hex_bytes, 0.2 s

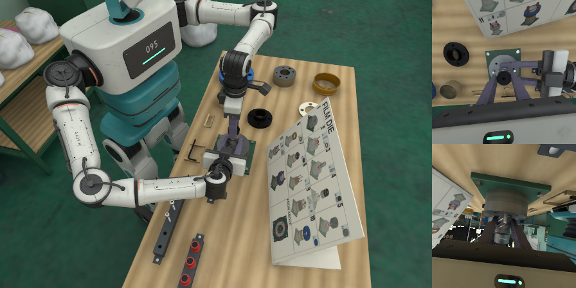R 42 743 587, 24 39 89, -97 1 25, 39. L 42 680 588, 0 100 0, -19 0 -98, 40. Base. Camera 824, -2 79 61, 100 3 0

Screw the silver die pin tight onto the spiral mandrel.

800800800800800800C5380B8038017FD808D07BAD800800800
